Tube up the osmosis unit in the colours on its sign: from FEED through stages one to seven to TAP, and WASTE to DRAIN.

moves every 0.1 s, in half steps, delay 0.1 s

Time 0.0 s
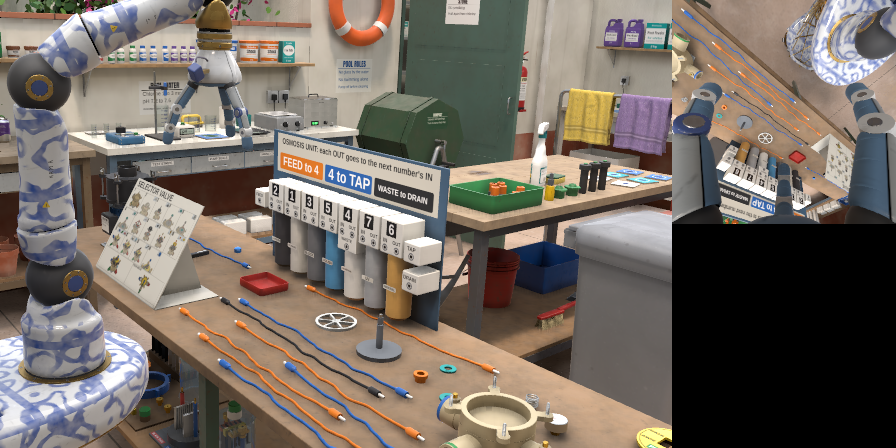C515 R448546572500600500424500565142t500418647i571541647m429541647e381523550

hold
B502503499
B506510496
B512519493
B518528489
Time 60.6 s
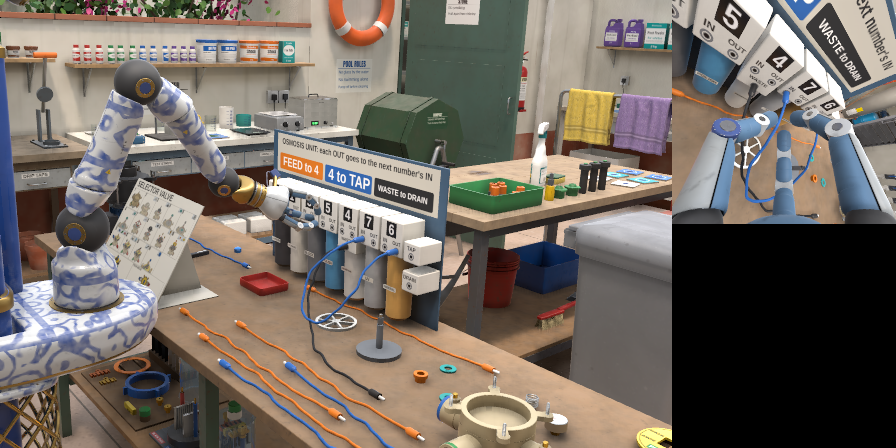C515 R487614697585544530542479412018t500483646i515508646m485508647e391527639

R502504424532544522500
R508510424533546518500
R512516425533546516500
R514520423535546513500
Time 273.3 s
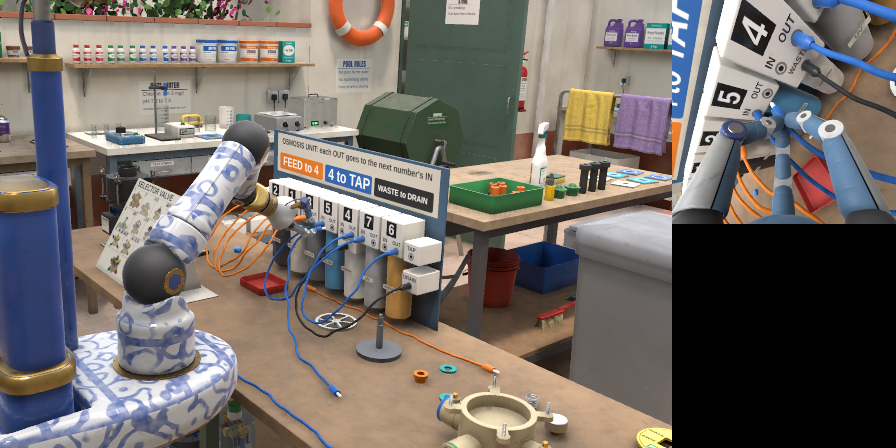C515 R486629724567552554460586467004t500492645i510504646m490504646e456556621

R512500507500506502500
R515500511500508502500
R515500511500506500500
R513500509
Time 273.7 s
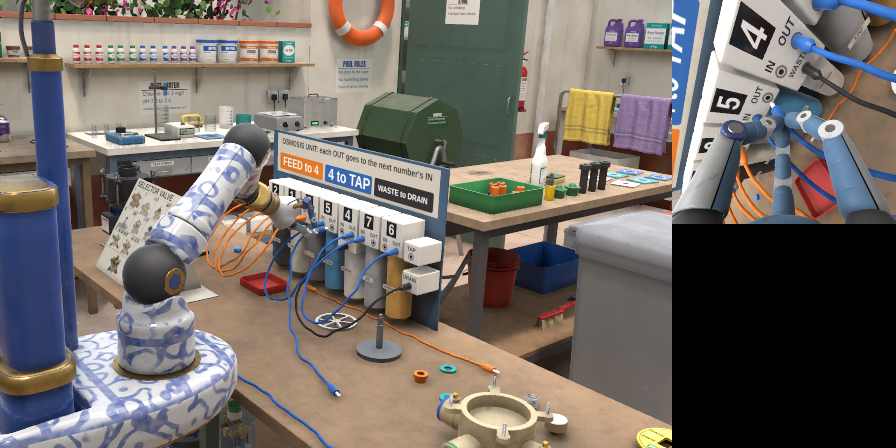C515 R488629726568552551458585469004t500492645i510504646m490504646e456559623

R511500509
R511498509
R511498509
R512496507
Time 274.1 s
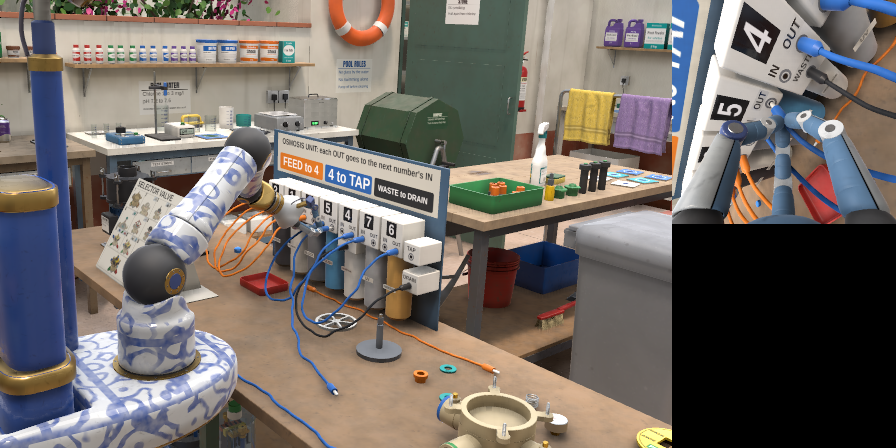C515 R490629728569552550458585469004t500492645i510504646m490504646e456561624

R514498507
R518498507
R521500510
R523500512
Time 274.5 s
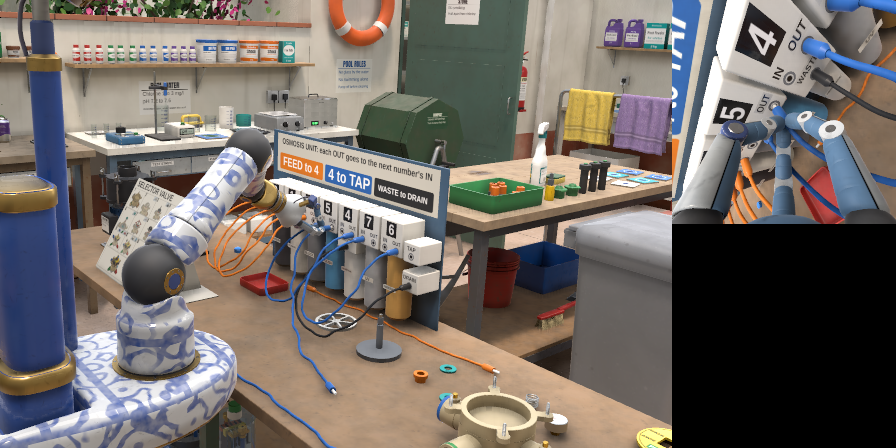C515 R492629729569552551458585469003t500493644i510505646m490505646e457562624

R523500510
R529500512m507495497
R533500514
R531502514
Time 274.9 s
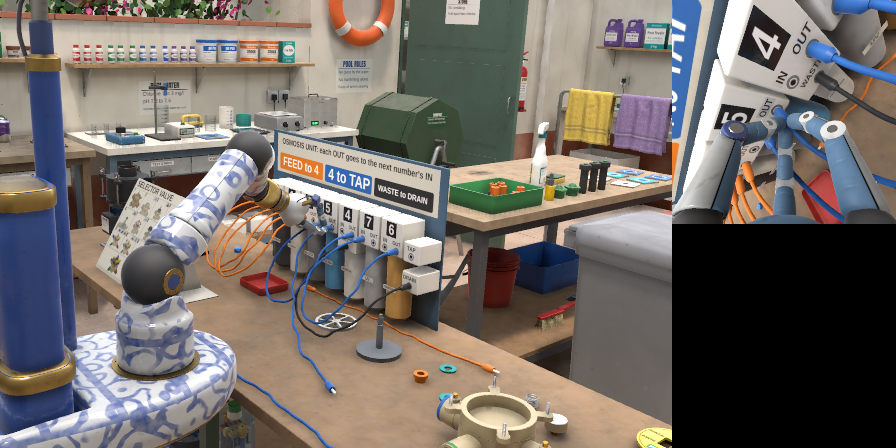C515 R494628731568553551458585469006t500493644i512506646m489507646e458563625

R521508508m510496495
Rt500501500i492498497m512497495
Rt500502499i491498496m513497494
R508502499t500503498i490497495m515497493
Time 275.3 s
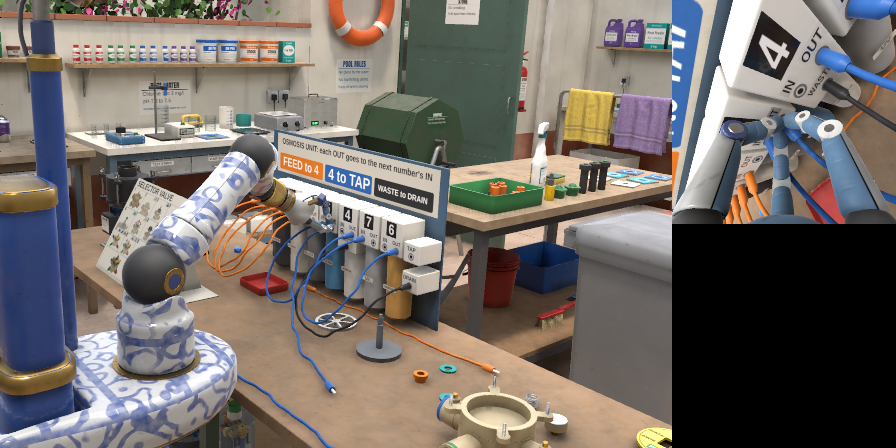C515 R497628732568552551458585469004t500493644i509502645m487502647e458564625

R502500500500500500500t500504498
Rt500503499
Rm515497493
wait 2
Rt500500499i493499497m511499495
Rt500497501i496501499m508501497
hold
Rt500499501m508500497
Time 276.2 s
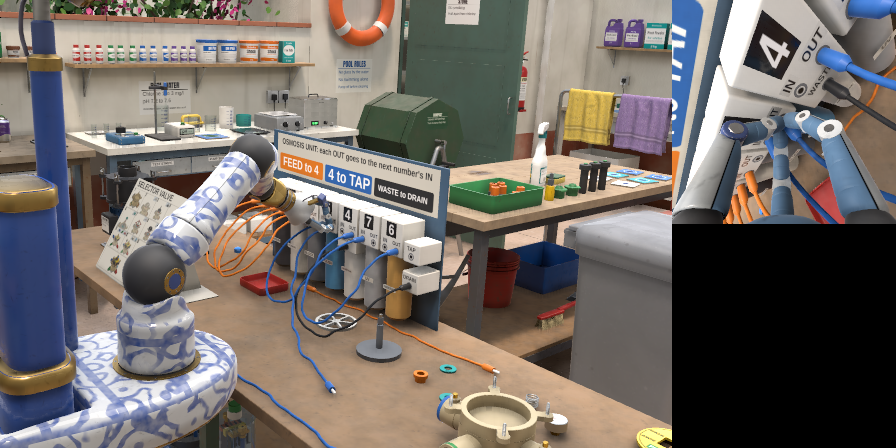C515 R497628732568552551458585469005t500491645i510502646m487503647e458564625

Rt500503499i492498496m512498495
Rt500505497i489497494m514496493
hold
Rt500501499i492498496m512498495
R502502498t500497502i496501499m507501498
R494502494
R487504487
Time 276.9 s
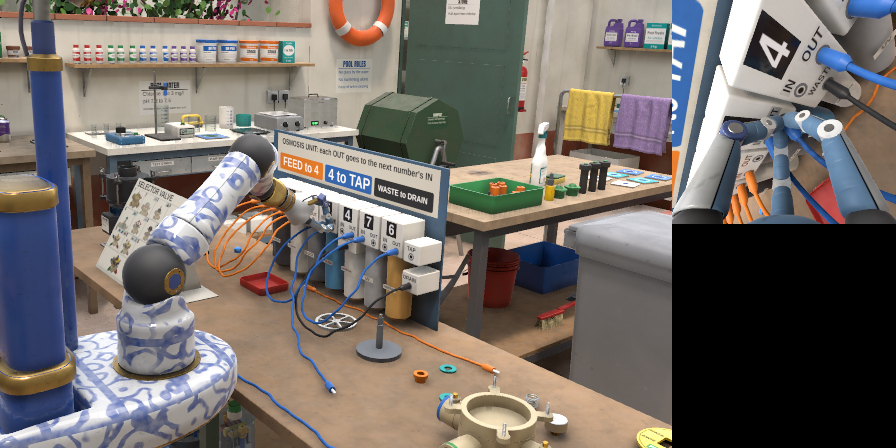C515 R496628732568552551458585469005t500491645i510502646m487503647e458564625

R479504482500502500500t500502499i493499497m511499495
R475504482t500505497i489497494m515497493
R483502489t500505497
R492502495498500500500t500499501i496502499m507502498
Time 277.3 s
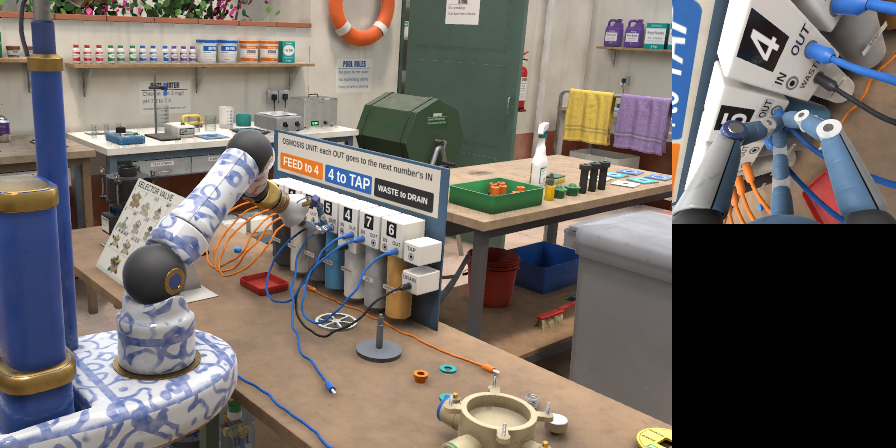C515 R492629729569552551458586470003t500493644i510501646m488500646e457561624

hold
hold
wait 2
Rt500502499i494499497m507498497
R502500500502500498500t500501499i495500497m505499497
